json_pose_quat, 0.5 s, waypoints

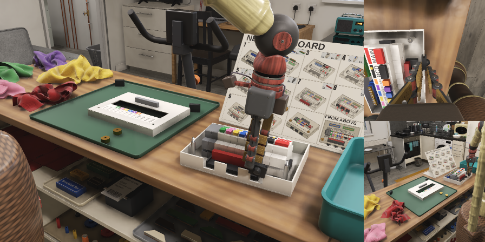R 579 -382 73, -4 8 -100, -92 -39 1, 11. Base. Camera 24 -811 480, 58 70 -42, 77 -64 0
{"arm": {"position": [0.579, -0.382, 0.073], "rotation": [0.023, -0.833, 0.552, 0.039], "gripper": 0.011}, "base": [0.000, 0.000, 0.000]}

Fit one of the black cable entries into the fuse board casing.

{"arm": {"position": [0.579, -0.380, 0.064], "rotation": [-0.001, -0.834, 0.552, 0.003], "gripper": 0.000}}
